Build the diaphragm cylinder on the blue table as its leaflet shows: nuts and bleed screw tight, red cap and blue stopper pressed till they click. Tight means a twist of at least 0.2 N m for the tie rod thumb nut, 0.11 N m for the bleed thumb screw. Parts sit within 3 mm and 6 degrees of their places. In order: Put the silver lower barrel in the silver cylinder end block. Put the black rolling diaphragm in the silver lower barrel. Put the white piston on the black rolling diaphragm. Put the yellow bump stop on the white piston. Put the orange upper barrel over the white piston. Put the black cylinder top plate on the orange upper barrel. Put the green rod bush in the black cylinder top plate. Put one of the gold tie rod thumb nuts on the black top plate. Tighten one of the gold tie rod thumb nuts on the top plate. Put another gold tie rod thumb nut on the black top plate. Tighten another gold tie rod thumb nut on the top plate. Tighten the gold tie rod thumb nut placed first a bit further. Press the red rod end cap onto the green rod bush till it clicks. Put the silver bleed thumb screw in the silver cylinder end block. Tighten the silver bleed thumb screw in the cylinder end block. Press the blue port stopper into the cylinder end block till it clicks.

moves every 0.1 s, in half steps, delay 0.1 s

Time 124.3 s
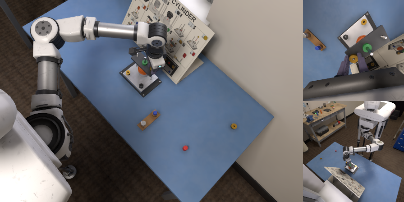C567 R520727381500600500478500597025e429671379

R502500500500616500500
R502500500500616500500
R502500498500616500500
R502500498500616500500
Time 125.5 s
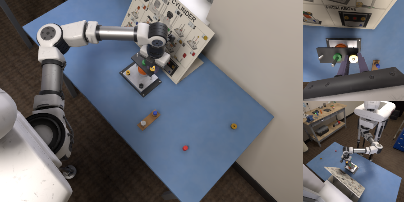C567 R520728381500600500578500438025e430681380

R496500498500578500507
hold
R498500498500470500500e500502500
R500500500500418500500
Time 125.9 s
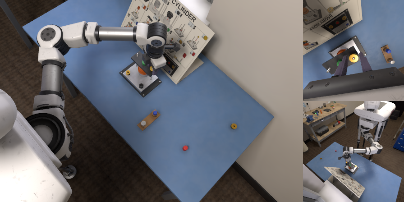C567 R520727381500600500545500411032e430683381

R500500500498390500500
R500500500498384500500
R500500500498384500500
R500500500500384500500
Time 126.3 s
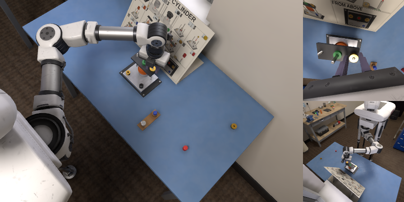C567 R520728381500600500594500466032e430681380

R500500500500384500500
R500500498498384500500e498488498
R500500500498384500500
R500500500500384500500
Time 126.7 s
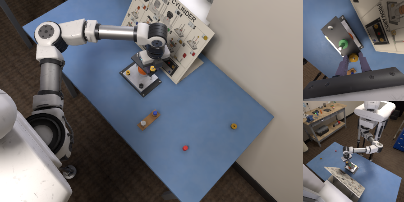C567 R520728381500600500588500547032e430678380

R500498500500384500500
R500500500500384498500e498488498
R500500500498384498500
R500500500498384500500
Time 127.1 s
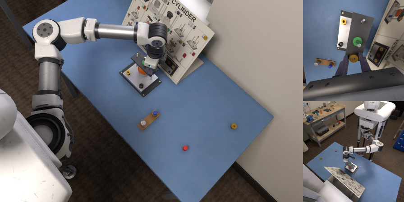C567 R520727381500600500526500597032e429675379

R500500500500384500500
R502500498500384500500
R500500498500384500500
R500500500498386500500
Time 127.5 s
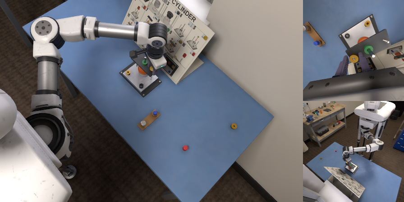C567 R520727381500600500446500584032e429671379

R500500500498386500500
R500500500500384500500
R500500500500384500500e500478494
R500500500500390500487
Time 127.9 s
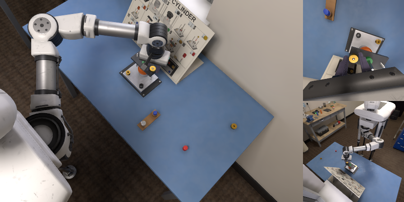C567 R520727381500600500402500518032e429665377

R500500500500422500500
R502500500500458500500
hold
R500500500500496500500
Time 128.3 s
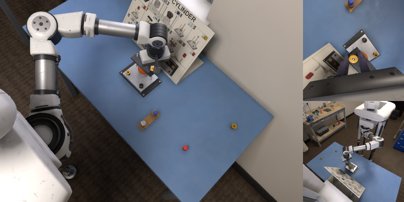C567 R520728381500600500404500471025e430662376

hold
hold
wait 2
R500500500500546500500
R500500500500592500500
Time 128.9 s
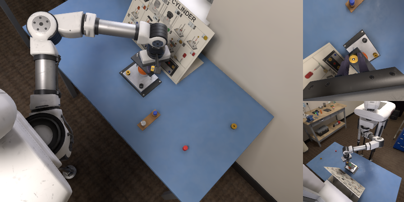C567 R520728381500600500405500470024e430662376

R500500500500614500500
R500500500500614500500
R500500500500616500500
R500500500500616498500
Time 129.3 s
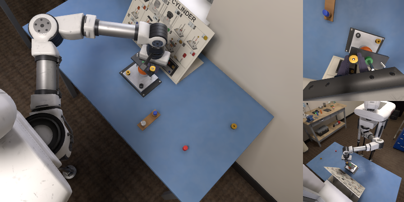C567 R520728381499600500408500540024e429666378

R500500500502616498500
R500500500502616500500
R502500500500616500500
R502500500500616500500
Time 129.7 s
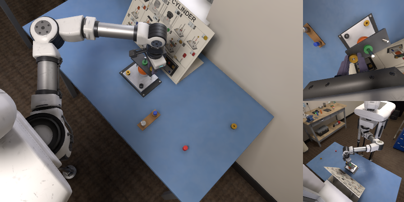C567 R520728381500600500467500594024e429671379

R502500500500616500500
R502500500500616500500e500524504
R502500498500616500500
R502500498502616500500
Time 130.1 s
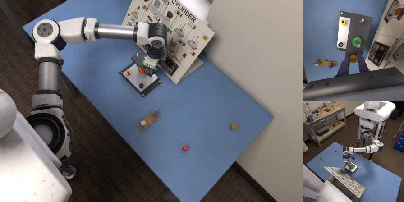C567 R520728381500600500547500588024e429675380

R500500498502616500500
R500498498500616500500
R500500498500616500500
R500500498500616500500
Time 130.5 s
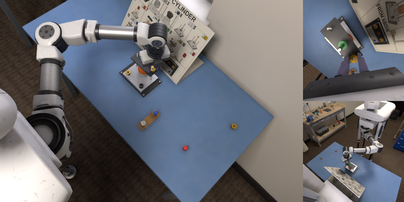C567 R520728381500600500597500525024e430679380

R500498498500616500500
R498498498500616500500
R498498498500616500500
R498498498502610500510
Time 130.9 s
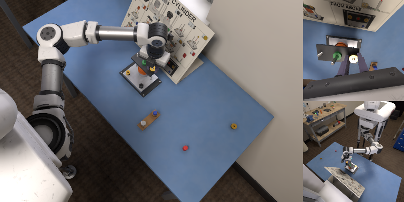C567 R520728381500600500584500446024e430682380

R498498498502578500508
hold
R496498498498470502500
R496498498498418502500e500496500
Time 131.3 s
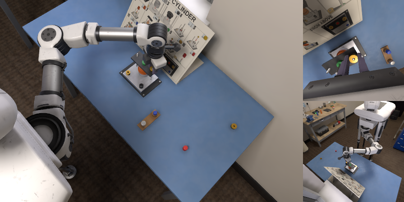C567 R520728381501600500543500410024e430683381

R498500500500390500500
R500502500500384500500
R500502500498384500500
R500500500498384500500
